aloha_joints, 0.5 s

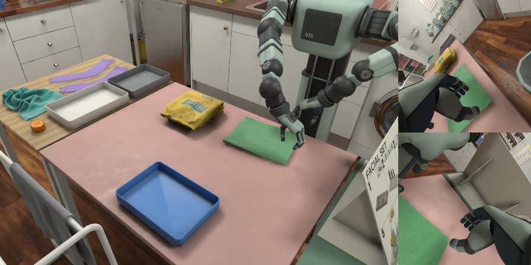R joints 91 -16 46 31 16 -50 -92, 571 130 890, -1 -1 -100, -3 100 -1, 38, tips 13 14 104, 18 64 105, 3 65 105, -11 65 102. L joints 113 44 44 115 20 -12 -101, 421 117 892, -1 0 -100, -15 99 0, 38, tips 13 -14 104, 18 -64 105, 3 -65 105, -11 -65 102. Torso joints 749. Base. Camera 1409 408 1534, -63 -51 -59, -63 78 0
[1.970, 0.762, 0.762, 2.005, 0.356, -0.216, -1.765, 0.47, 0.013, -0.014, 0.104, 0.018, -0.064, 0.105, 0.003, -0.065, 0.105, -0.011, -0.065, 0.102, 1.589, -0.277, 0.806, 0.541, 0.278, -0.881, -1.603, 0.47, 0.013, 0.014, 0.104, 0.018, 0.064, 0.105, 0.003, 0.065, 0.105, -0.011, 0.065, 0.102, 0.749, 0.000, 0.000, 0.000]

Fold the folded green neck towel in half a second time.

[2.002, 0.772, 0.773, 2.021, 0.377, -0.230, -1.747, 0.47, 0.013, -0.014, 0.104, 0.018, -0.064, 0.105, 0.003, -0.064, 0.105, -0.011, -0.064, 0.102, 1.622, -0.261, 0.843, 0.583, 0.319, -0.867, -1.625, 0.47, 0.013, 0.015, 0.104, 0.018, 0.064, 0.105, 0.003, 0.064, 0.105, -0.010, 0.065, 0.102, 0.697, 0.000, 0.000, 0.000]
